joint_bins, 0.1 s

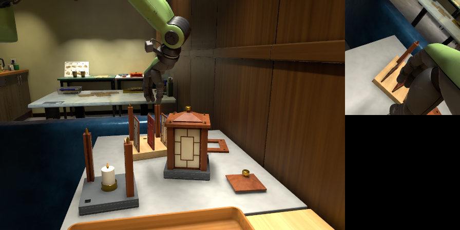R joints -63 112 63 66 44, 369 -522 262, 1 1 -100, 23 97 1, 37, tips 15 21 124, 23 73 125, 6 73 125, -10 40 66. Torso joints 848. Base. Camera -129 -1099 402, 69 68 -25, 71 -71 0

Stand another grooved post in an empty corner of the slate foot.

128 128 128 128 128 97 128 128 128 128 128 128 128 128 128 128 128 128 128 128 128 140
